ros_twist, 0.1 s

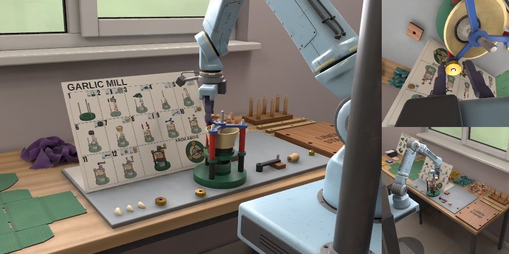R 549 34 945, 0 0 -100, -73 68 0, 35. Base. Camera -413 693 1252, 81 -50 -29, -52 -85 1

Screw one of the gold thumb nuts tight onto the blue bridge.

twist: {linear: {x: 0.019, y: -0.002, z: -0.004}, angular: {x: 0.00, y: 0.00, z: 0.81}}
gripper: {position: 0.035}
cmd_vel: {linear: {x: 0.000, y: 0.000}, angular: {z: 0.00}}
